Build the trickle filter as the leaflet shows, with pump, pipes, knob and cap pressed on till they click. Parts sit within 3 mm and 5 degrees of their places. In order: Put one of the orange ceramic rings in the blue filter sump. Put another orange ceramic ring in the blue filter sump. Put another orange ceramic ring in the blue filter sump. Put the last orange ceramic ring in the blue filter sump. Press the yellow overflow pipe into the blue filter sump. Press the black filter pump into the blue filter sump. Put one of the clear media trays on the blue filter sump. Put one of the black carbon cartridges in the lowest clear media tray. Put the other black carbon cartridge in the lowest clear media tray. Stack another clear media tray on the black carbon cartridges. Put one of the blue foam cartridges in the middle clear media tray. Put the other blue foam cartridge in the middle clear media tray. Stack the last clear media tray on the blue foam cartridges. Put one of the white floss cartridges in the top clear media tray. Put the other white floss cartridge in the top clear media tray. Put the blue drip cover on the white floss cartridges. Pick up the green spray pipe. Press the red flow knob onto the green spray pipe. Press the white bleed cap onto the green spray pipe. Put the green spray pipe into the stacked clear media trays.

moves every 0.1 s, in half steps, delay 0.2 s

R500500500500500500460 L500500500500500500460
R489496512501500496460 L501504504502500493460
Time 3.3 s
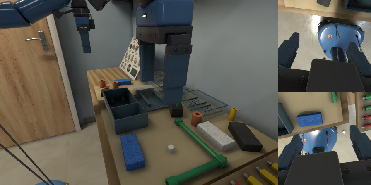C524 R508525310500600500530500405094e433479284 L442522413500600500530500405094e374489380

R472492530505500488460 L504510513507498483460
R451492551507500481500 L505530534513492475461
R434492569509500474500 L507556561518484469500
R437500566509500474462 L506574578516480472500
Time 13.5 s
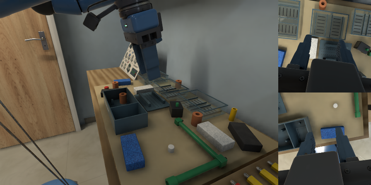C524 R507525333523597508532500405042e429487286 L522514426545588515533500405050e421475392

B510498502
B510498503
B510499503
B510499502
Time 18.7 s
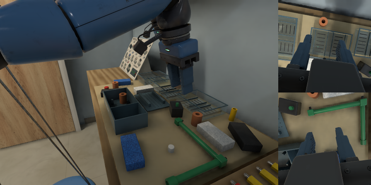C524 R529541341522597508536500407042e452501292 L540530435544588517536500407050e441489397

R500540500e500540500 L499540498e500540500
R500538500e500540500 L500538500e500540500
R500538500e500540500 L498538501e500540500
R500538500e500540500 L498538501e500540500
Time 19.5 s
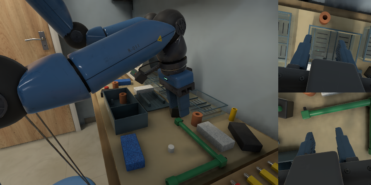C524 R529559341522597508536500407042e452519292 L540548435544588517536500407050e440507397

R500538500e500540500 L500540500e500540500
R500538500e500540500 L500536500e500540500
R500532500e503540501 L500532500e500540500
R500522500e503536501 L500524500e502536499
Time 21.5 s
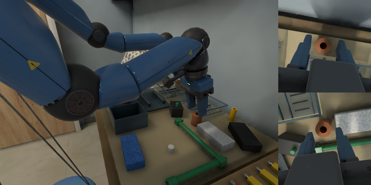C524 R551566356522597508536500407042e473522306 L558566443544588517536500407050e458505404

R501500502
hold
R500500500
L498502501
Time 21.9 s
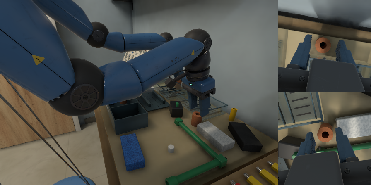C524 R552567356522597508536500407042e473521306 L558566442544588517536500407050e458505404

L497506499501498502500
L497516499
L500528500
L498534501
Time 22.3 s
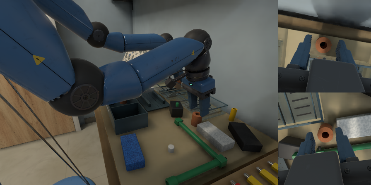C524 R551567356522597508536500407042e473522306 L558569442543589517537500407050e458505404

L498528501500500500460
L498516501500500500460
L500506500500500500460
L500500500
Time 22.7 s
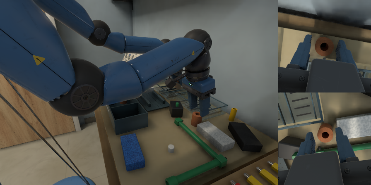C524 R551567356522597508536500407042e473522306 L558574442543589517537500407050e460503405

hold
L499498498500500500460
hold
L500486500
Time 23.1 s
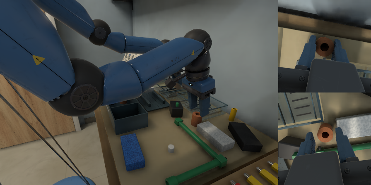C524 R551567356522597508536500407042e473522306 L558574442543589517537500407033e460503405

L500466500
L498446501
L498432501
L485430486
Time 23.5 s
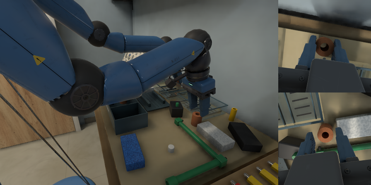C524 R551567356522597508536500407042e473522306 L557565442543589517537500407033e458505404

L461440462
L438458442
L424474432
L418486425500500500500
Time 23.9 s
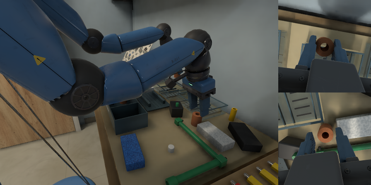C524 R552567356522597508536500407042e473522306 L547553433543588517537500407033e450514399

L417492423
L417496423
L419498423
L419500423
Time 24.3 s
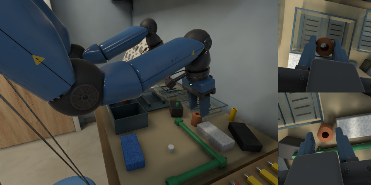C524 R551567356522597508536500407042e473522306 L531551419544588518537500407033e433527390

L417504423
L417506423
L417508423
L417512423
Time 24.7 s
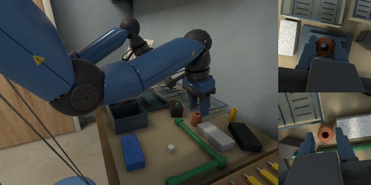C524 R551567356522597508536500407042e473522306 L511552400544588518537500407033e415533382

L418516425
L423524428
L431534436
L453540456
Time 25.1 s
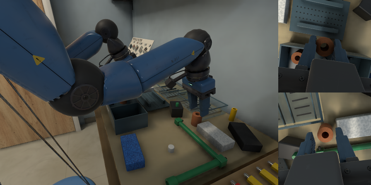C524 R551567356522597508536500407042e473522306 L495555386543588518537500407033e396535380

L479540481
L496534495
L500524500
L500514500
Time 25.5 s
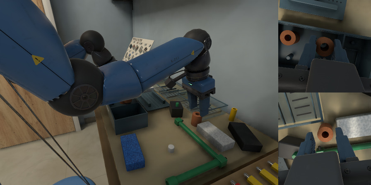C524 R551567356522597508536500407042e473522306 L488563380543588517537500407033e388535381

hold
hold
hold
R500502500 L500502500
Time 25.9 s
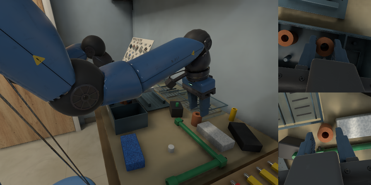C524 R551567356522597508536500407042e473522306 L488565380543588517537500407033e387535381

R500514500500498500500 L500520500499502498500
R500524500 L500538500
R499524498 L500536500
R500518500502500499500 L500526500
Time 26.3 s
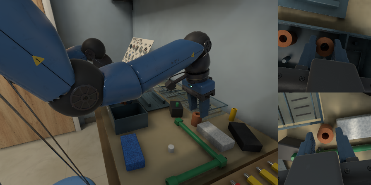C524 R551570356522597509537500407042e473522306 L489570380544588517536500407033e385535381

R498510501 L500514500
hold
hold
hold
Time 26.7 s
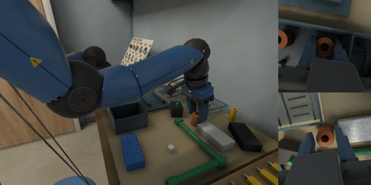C524 R551572356522597509537501407042e472522306 L489573380544588517536500407033e385535381

R499500498500500500460 L500502500500500500514
R499500498500500500460 L500500500500500500509
R500500500500500500460
hold
R500500500500500500465
hold
R500496500 L500498500
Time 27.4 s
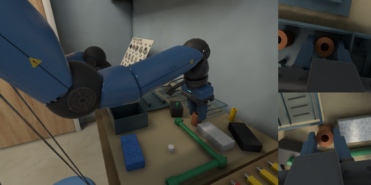C524 R551572356522597509537500407033e472522306 L489573380544588517536500407042e385535381

R500480500 L500484500
R496462501 L500468500
R475444506 L500452500
R447432512 L497442505500500500508
R420438519 L486442534499500504500
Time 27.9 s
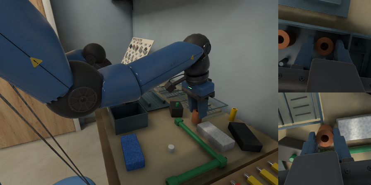C524 R549565357523597510537501407033e471523306 L489567380544588517536500407042e386535381

R401452525 L472450565498500507500
R391468528 L466470591497500509500
R389476529 L460490605495500512500
R388484529 L457500610496500514500
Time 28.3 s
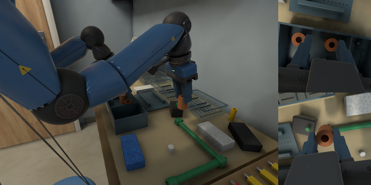C524 R532554361523597510537501407033e461527306 L485557390541590515536500407050e387535379

R387490527 L457508610498498513500
R387494527 L459514609497498511500
R386500530 L459520609495500512500
R386510530 L458526606496500514500
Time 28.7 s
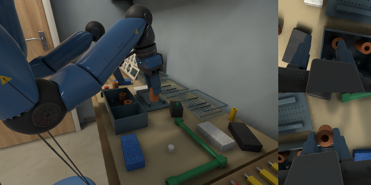C524 R504551368523597509537500407033e450530304 L475558417532594512536499407050e391535378

R389522527 L462532598498498513500
R407542523 L471534574499498509500
R428558517 L483532545499500504500
R461548508 L491520519
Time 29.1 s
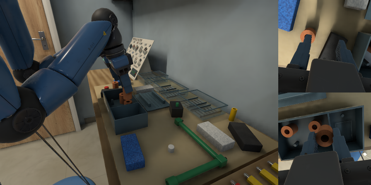C524 R483554373523597509537500407033e442532301 L467563437524597509536499407050e398535382

R488530502
R498514501
R500504500
hold
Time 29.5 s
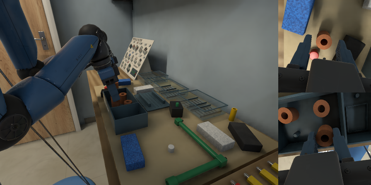C524 R476563375522597509537500407033e439533298 L465567440523597508536500407050e398535383

hold
R499520498498502501500 L500520500501498502500
R499540498 L500540500
R499538498 L500538500
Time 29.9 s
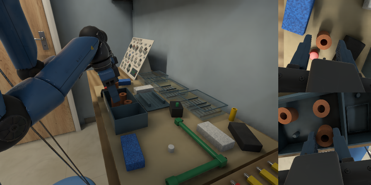C524 R476564375522597509536500407033e439533298 L466567441523597509536500407050e398535382

R500528500 L500526500
R500514500 L500514500
hold
hold
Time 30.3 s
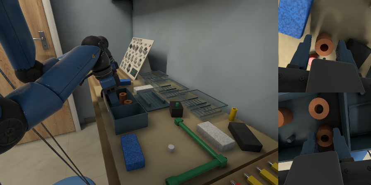C524 R476571375522597508536500407033e439534296 L466575441522597509537500407050e396535381

hold
R500502500498500501514 L500500500500500500460
R500502500500500500509 L498500501500500500460
L498500501500500500460
L500498500
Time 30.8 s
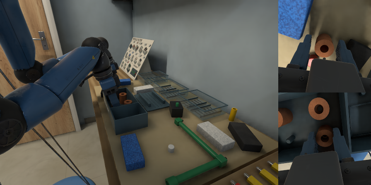C524 R476571375522597508536500407033e439534296 L466575441522597509537500407050e396535381

L502498499500500500460
L500500500500500500466
hold
hold
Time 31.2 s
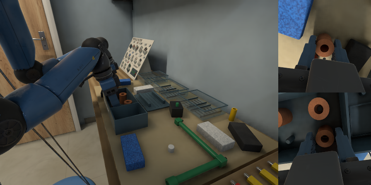C524 R476572375522597509536500407042e439534296 L466575441522597509537500407033e396535381

R500492500 L500494500
R500482500 L500486500
R500468500 L501468489
R500458500 L502444468
R518452496499500498484 L505432444
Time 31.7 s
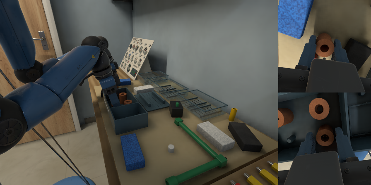C524 R476569375522597509536500407042e439534297 L466573440522597509537500407033e396535381

R552452492 L505436423
R582462489499500498500 L507450410
R601476489501500497500 L509460403
R607486487501500497500 L508474399
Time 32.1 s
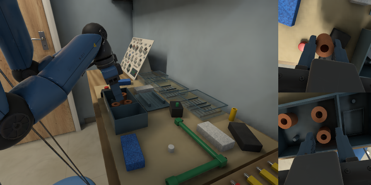C524 R484559374523597509536500407032e443532301 L466559427522597510537501407033e393535379

R609492487501500496500 L507488395
R612494488501500496500 L507512401
R609496487501500496500 L505540417
R609500487503500495500 L502554441
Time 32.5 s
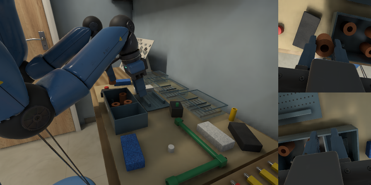C524 R508556371525596509536500407026e453529305 L468554404522597510537501407033e387535378

R612502488503500495500 L501550470
R612502488501500496500 L501536489
R610504488501500496500
R609506487503500495500
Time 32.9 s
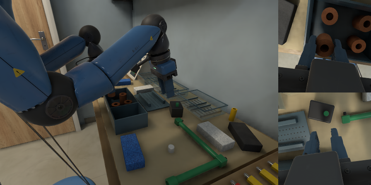C524 R533556368527596511536500407026e464525309 L469565394522597509537501407033e381534378

R609508487503500495500
R610510488503500495500 L500500500
R610512488
R605514488501500496500
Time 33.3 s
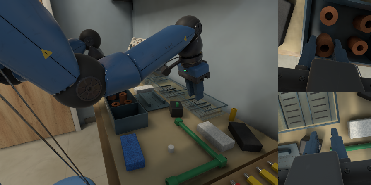C524 R557558365530595512536500407026e479516311 L469566394522597509537500407033e381534378

R599518490501500496500
R586522492503500495500
R559522494
R532518496
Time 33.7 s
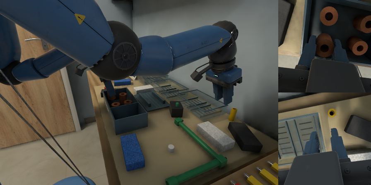C524 R582562362532594513536500407026e494502314 L469566394522597509537500407033e381534378

R511510501
R501502502
hold
hold
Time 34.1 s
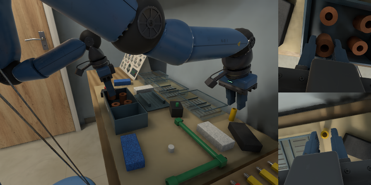C524 R587565361533593513536500407026e498497315 L469566394522597509537500407033e381534378

hold
R500520500 L500520500499502498500
R498538501 L500540500
R498536501 L500538500
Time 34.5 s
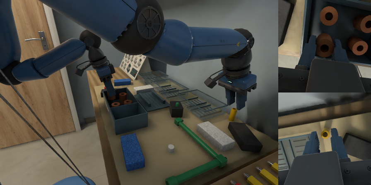C524 R587567361533593513536500407026e498497315 L469568394523597509536500407033e380534377

R501524502 L498526501
R500512500 L497514499
hold
hold
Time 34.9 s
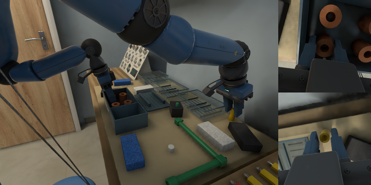C524 R586573361533593513536500407026e500493316 L469574394523597509536500407033e378534377

hold
R500500500500500500474 L500502500500500500514
L500502500500500500509
hold
hold
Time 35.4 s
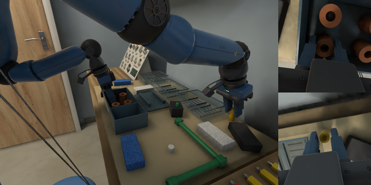C524 R586573361533593513536500407017e500493316 L469574394523597509536500407046e378534377

hold
L500498500
R500498500 L500496500
R500488500 L500484500
